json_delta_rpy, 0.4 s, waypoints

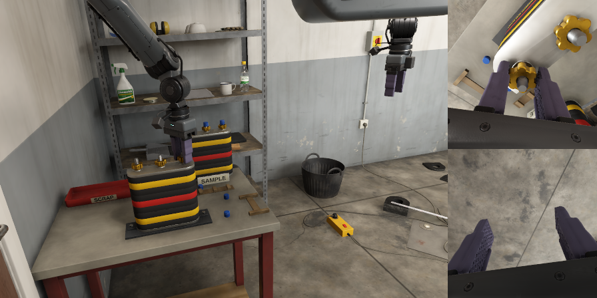R 360 -300 348, 0 0 -100, 65 -76 0, 76. L 206 436 224, 0 0 -100, 71 70 0, 33. Base. Camera -668 359 573, 93 -5 -36, -7 -100 -5

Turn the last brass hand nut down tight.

{"left": {"position": {"x": 0.1, "y": 0.0, "z": 0.0}, "rotation": {"roll": 0.2, "pitch": 0.5, "yaw": -53.5}, "grip": 0.00}}
